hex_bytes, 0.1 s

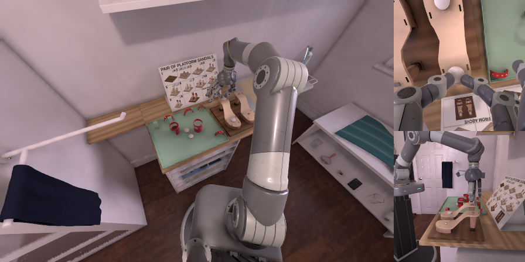R 171 603 701, 0 100 -1, -98 0 -18, 9, tips 0 -20 175, 30 94 176, 0 12 177, -30 98 175. Camera 757, 0 82 57, 100 0 0

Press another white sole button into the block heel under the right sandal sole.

800800800800800800FFF800800800800800800800800800800800800
